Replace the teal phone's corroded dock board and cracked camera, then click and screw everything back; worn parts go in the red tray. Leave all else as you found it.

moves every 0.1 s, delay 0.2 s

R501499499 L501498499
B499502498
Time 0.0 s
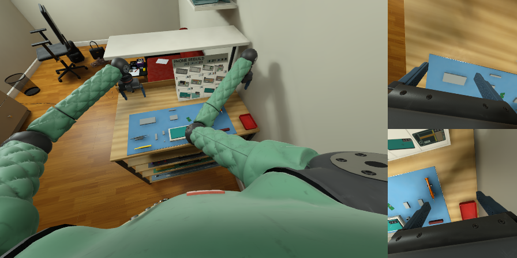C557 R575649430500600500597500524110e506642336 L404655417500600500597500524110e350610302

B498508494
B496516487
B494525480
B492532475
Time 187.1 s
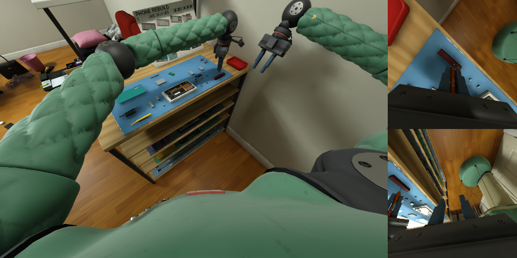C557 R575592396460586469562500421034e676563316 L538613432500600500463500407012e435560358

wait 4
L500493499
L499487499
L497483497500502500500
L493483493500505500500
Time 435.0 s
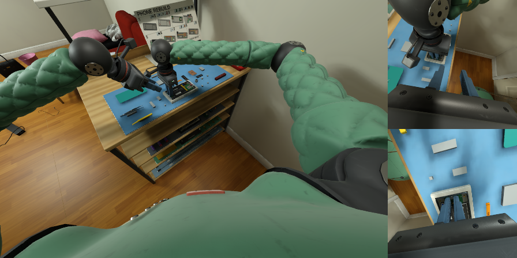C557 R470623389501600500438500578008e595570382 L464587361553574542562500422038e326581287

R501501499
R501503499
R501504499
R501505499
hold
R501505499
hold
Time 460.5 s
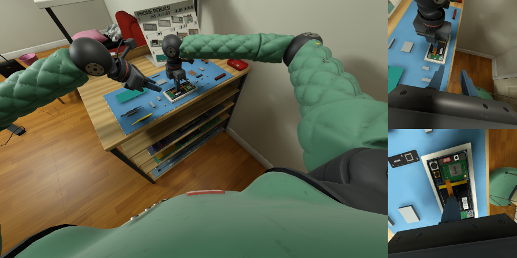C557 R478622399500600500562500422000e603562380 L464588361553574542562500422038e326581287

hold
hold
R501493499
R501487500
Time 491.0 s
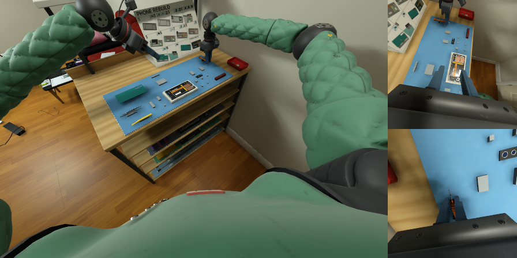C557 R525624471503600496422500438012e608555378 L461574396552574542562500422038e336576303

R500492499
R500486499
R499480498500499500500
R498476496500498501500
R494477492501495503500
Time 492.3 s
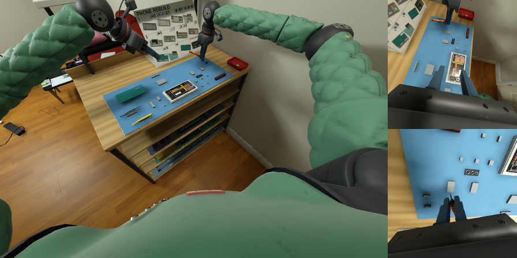C557 R512610456480598496452487414011e618555374 L461574396552574542562500422038e336576303

R471489464502478516500
R472489465501477515500
R472489463501476515500
R472488463501477516500
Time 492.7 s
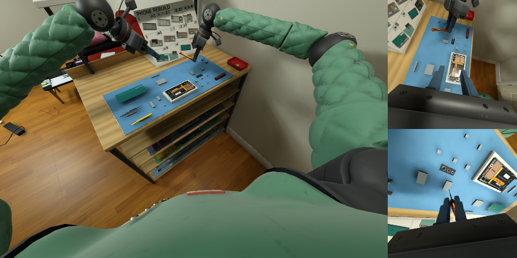C557 R500605441460591489487482402011e623560371 L461574396552574542562500422038e336576303

R473488464501478516500
R473488463501477516500
R474489464501478515500
R476490466501480513500e485516505
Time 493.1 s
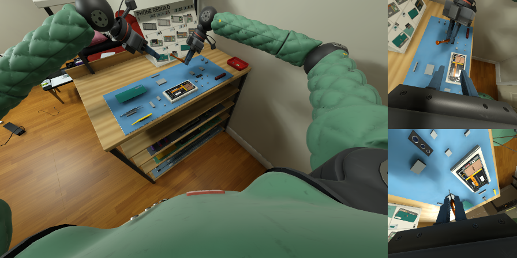C557 R488601425447581474525486404011e623567370 L460574396552574542562500422038e336576303

R481491472501483511500 Le502500502
R486492479501487509500
R490495486500491506500
R494497490500495504500
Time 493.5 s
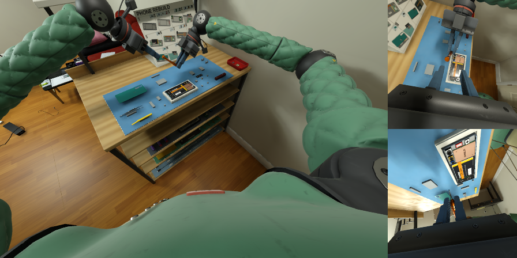C557 R478597411442571459554495416011e619574372 L461574396552574542562500422038e336575303

R497497495500497502500
R499497497
R499498498
hold
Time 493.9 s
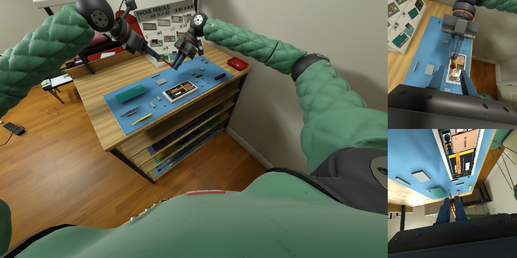C557 R475596407442567454562499422011e617576372 L461574396552574542562500422038e336575303

hold
L503503501
L507508504
L512516509
L516522512
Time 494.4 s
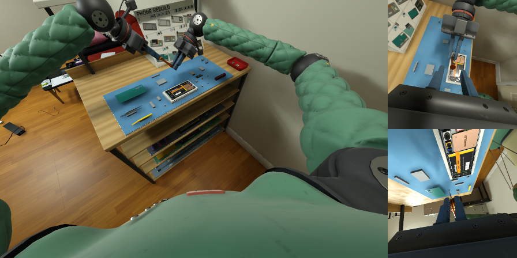C557 R475596407442567453562499422011e617576372 L461575396552574542562500422038e336576304

L519526513
L519524513
L514518510
L511514506
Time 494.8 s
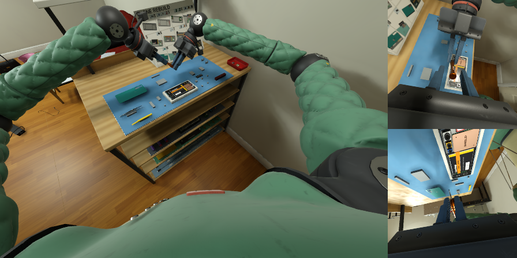C557 R475596407442567453562499422011e617576372 L468584401553574542562500422038e341581308

L506508504
L505505503
L503503502
L502502501
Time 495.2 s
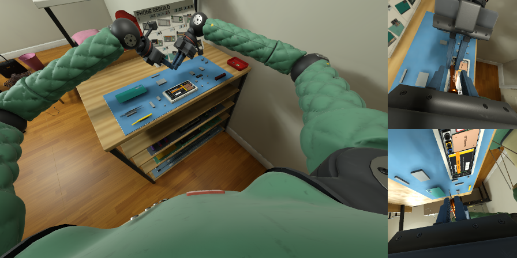C557 R475596407442567453562499422011e617576372 L472591405552574542562500422038e345585311

hold
hold
hold
L500499498500500500462
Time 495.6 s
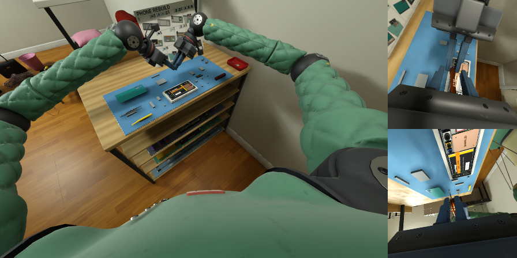C557 R475596407442567453562499422011e617576372 L474593406552574542562500422038e346585312

hold
hold
hold
hold
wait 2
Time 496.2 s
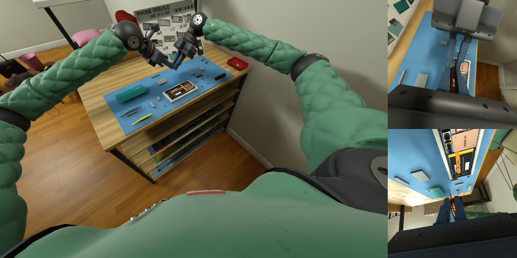C557 R475596407442567453562499422011e617576372 L474593406552574542562500422012e346585312

hold
R500499499501500500522
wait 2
R499498499
hold
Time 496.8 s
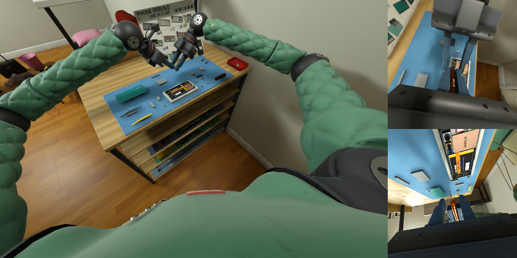C557 R475596407442567454562500422033e617576372 L474593406552574542562500422012e346585312

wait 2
R504494502 Le500499501
R509489505
R517482509
R523479510
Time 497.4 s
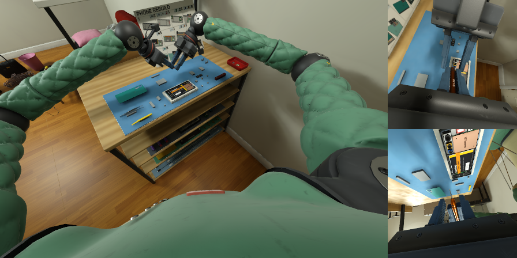C557 R476595408442567454562500422033e617576372 L474593406552574542562500422012e346585312

R531484506501500499500
R538493499502500497500 L500498500
R547497493503500496500 L505499501500502502500
R552500490503500496500e534492480 L512501503500506504500
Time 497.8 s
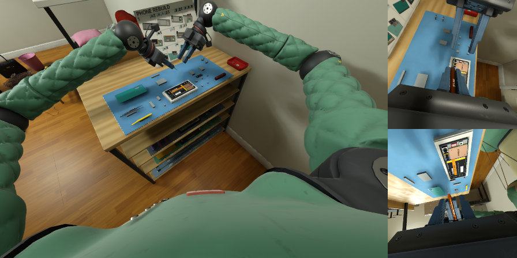C557 R488588411443568455562500422033e623573370 L474593406552574542562500422012e346584312

R556502490503500496500 L524504506499511508500
R555501489503500496500 L534507510498515512500
R554501489503500496500 L541509513498518514500
R553501489503499495500 L544509514498520515500
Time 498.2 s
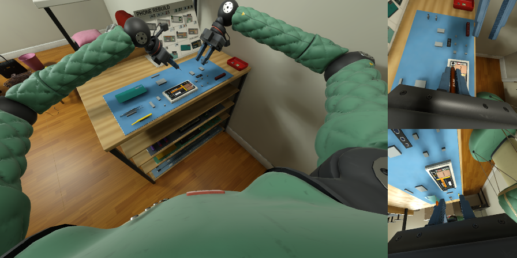C557 R510589408447573458562500421033e640569360 L481594409550579535552504415012e351582319

R553501489503499495500 L544508513498520516500
R554501489503500495500e530491471 L545508514498521516500
R553501488503500496500e528490471 L544508514499520516500e563478536
R553500489503500496500 L543508514499520516500e567479533
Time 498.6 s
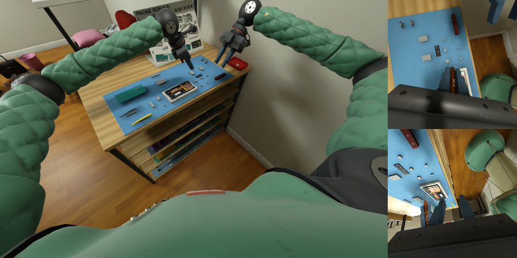C557 R534590403451579462562500422033e655566346 L500599415539591518522509403012e372575336

R554500489503500495500 L543507515498521516500e573481530
R552501489503500495500 L542507515498520515500e573481525
R547500490503499496500 L539506514499518514500
R540500491502499497500 L534505512500517513500
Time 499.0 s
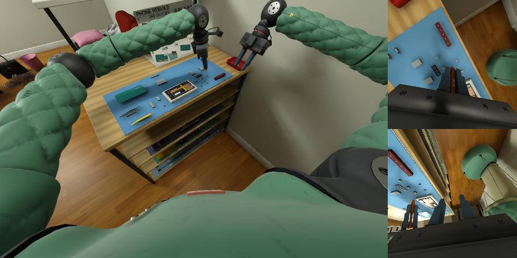C557 R557591399456583466562500421033e668561330 L519603422519598505489507401012e398565350

R530499493502500497500 L527506509500513510500
R520499495 L518507507500509507500
R512498497501500498500 L508510504500505504500
R507498498 L503511501
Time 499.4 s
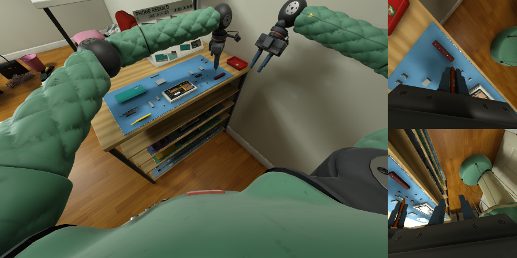C557 R572592396460586468562500422033e675558318 L532607427503600501466501406012e423558357

L500509499
L500505498
hold
hold
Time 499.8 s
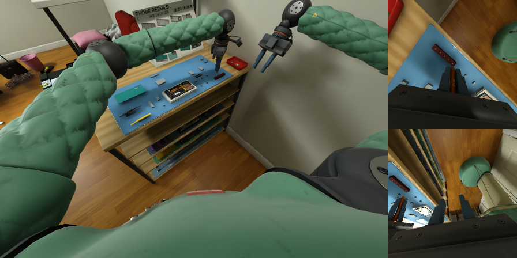C557 R576592396461587469562500422033e677557316 L534611428500600500463500407012e428559357

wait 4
L499498499
R498498498 L498498499
hold
hold
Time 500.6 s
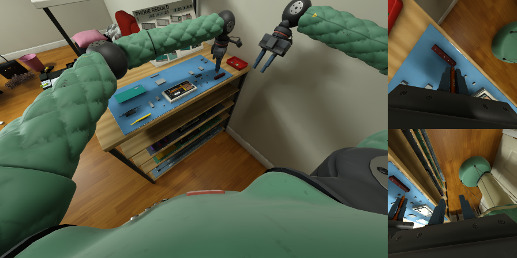C557 R576592396461587469562500422033e677557316 L534612428500600500463501407012e428560357

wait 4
L500499498
L500500498
L500501499
L500501499
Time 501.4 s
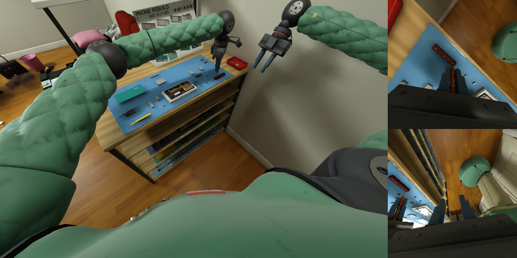C557 R575592396461587469562500422033e677557316 L534612428500600500463501407012e428560357

L500501499
hold
hold
L499499498
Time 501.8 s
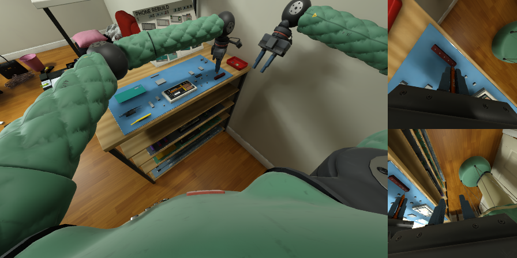C557 R575592396461587469562500422033e677557316 L534612429500600500463501407012e428560357

L499498498
R499498499 L499496499
L500495499
hold
hold
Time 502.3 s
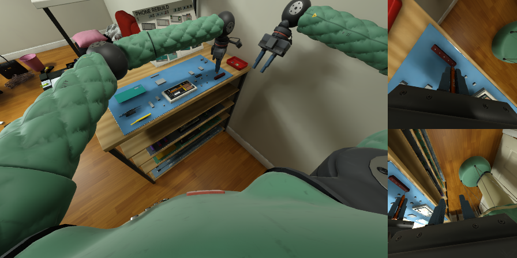C557 R575592396461587469562499422033e677557316 L534612428500600500463501407012e428560357

hold
hold
hold
hold
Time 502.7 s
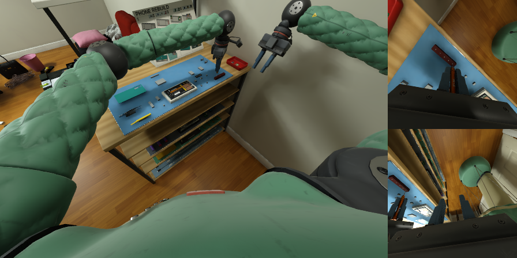C557 R575592396461587469562500422033e677557316 L534612428500600500463501407012e428560357

L499495498
L499492498
L499490499e509495501
L499490499
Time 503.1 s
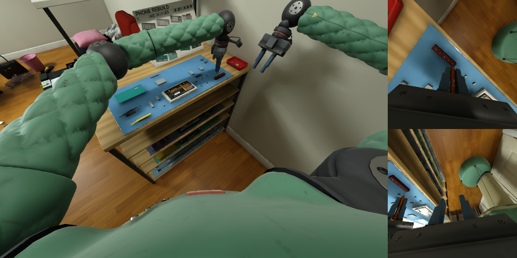C557 R575592396461587469562500422033e677557316 L534611428500600500463501407012e428560357

hold
hold
hold
hold
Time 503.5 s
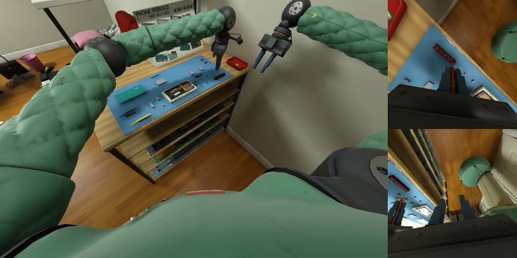C557 R575592396461587469562500422033e677557316 L534608428500600501463501407012e428558357

hold
hold
hold
L499493498
L498490498500498500500
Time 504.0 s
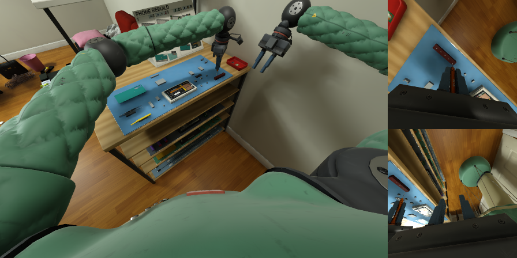C557 R575592396461587469562500422033e677557316 L534609428500600500463501407012e428558357

L494491496500493500500
L488495493500485500500
L481497490500475500500
L475498488500467500500e481507497
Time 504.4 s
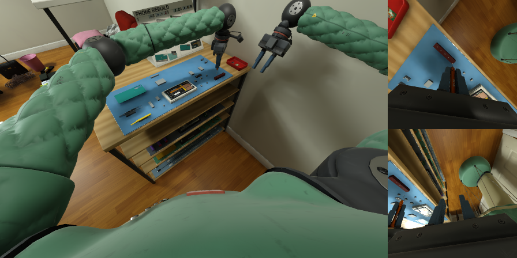C557 R575592396461587469562500422033e677557316 L533606428500600500468500405012e427557357

L472499486500463500500e477506496
L471499485499461500500e476507495
L472499485499462499500e477508495
L472498486499462500500e479507495
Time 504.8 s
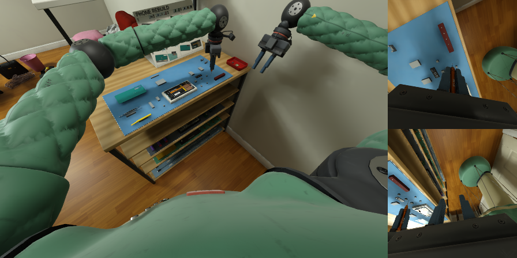C557 R575592396461587469562500422033e677557316 L524606423500600501513501401012e416558355

L472498486499461500500e478507494
L471498485500460500500
L471498485500460500500
L471498485499460500500
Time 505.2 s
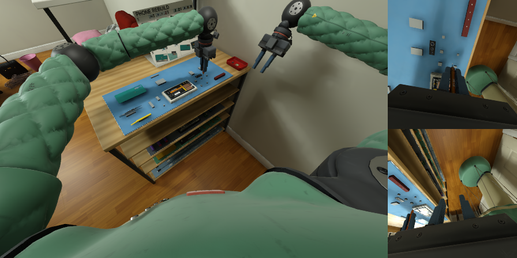C557 R575592396461587469562500422033e677557316 L512606417500600500565500424012e403560352

L471499486499461500500
L471499486500461500500e478505491
L472499485500461500500
L472498485500461500500
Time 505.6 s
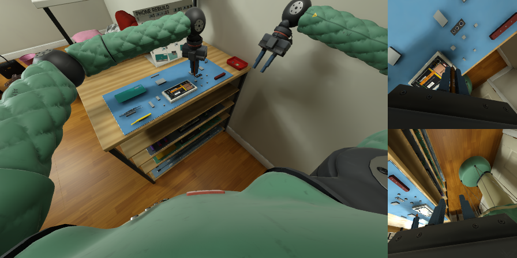C557 R576592396461587469562500422033e677557316 L500606412500600500597500474012e390563348

L472499486499461500500
L472498486500461500500
L472499485500460500500e479505488
L472499485500461500500
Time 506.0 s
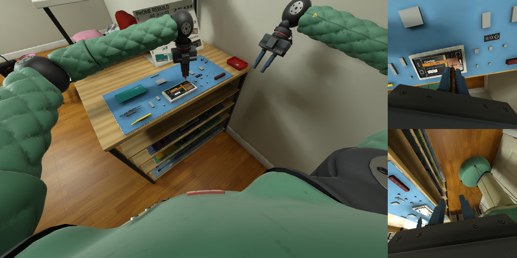C557 R576592396461587469562500422033e677557316 L488606406500600500595500532012e379565343

L471498486500461500500
L471499486499461500500
L473498486499463500500
L475499487500466500500e483505487
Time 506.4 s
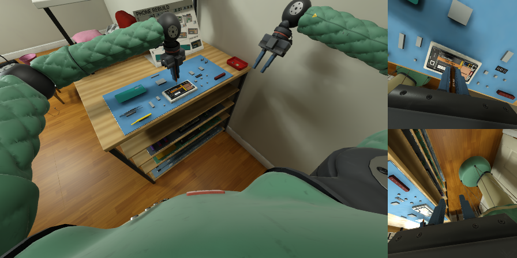C557 R576592396461587469562500422033e678557316 L476606400500600501561500580012e368567336

L479499489500471500500e486504489
L485499492500479500500e491502493
L490502495500486500500e496505496
L494505496500492500500
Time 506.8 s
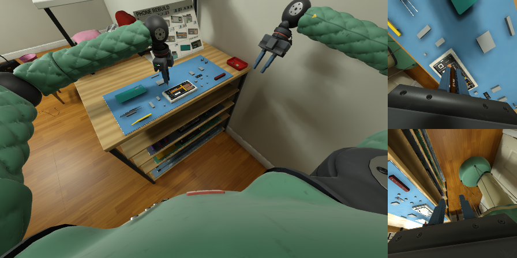C557 R576592396461587469562500422033e678557316 L465606395500600500514500599012e359570329

L497506497500496500500
L499505498
L499502499
hold
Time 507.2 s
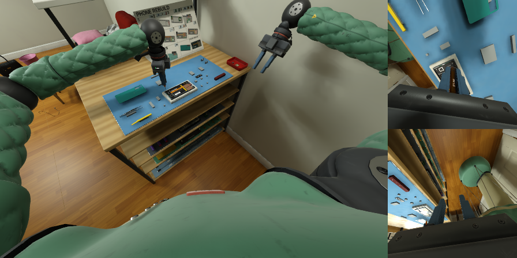C557 R576592396461587469562500422033e678557316 L463609394500600500499500600012e357571327

hold
hold
hold
hold
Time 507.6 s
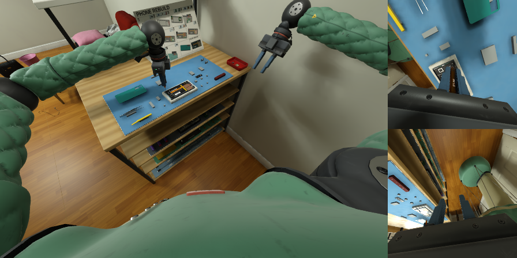C557 R576592396461587469562500422033e678557316 L462609394500600500499500600012e356572327

L500499499
hold
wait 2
L500498498
hold
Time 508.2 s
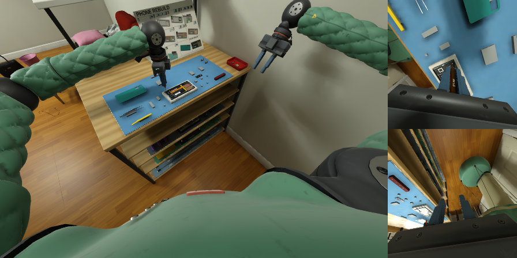C557 R576592396461587469562500422033e678557316 L463610394500600500499500600012e357572327

hold
hold
hold
L499499499
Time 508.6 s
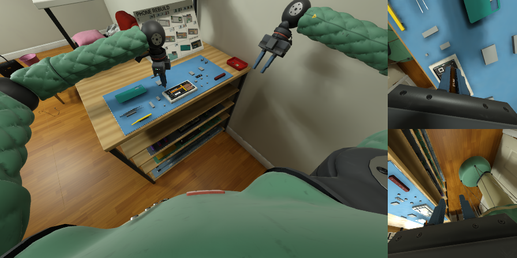C557 R576592396461587469562500422033e678557316 L463610393500600500499500600012e357572327

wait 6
L500499499500499500500
L500500499500497500500
L500500499500490500500
L499499499500483500500
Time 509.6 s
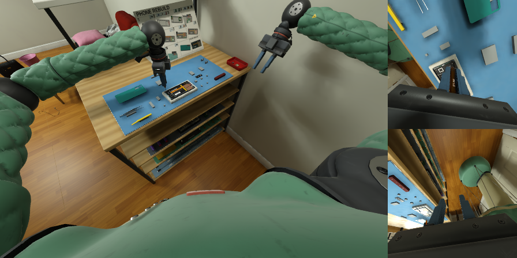C557 R576592396461587469562500422033e678557316 L463610394500600500499500600012e357572327

L499499499500482500500
L499499499501484500500
L499498499501490500500
hold
